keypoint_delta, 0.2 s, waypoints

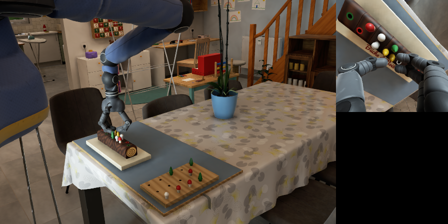R -275 562 1326, 0 100 1, -97 0 24, 17, tips 0 -22 158, 15 19 160, -15 17 159. Camera 670, -1 34 94, 100 4 0

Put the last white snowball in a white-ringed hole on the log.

R504458495504501499495501501t500499500i500501500m500502501
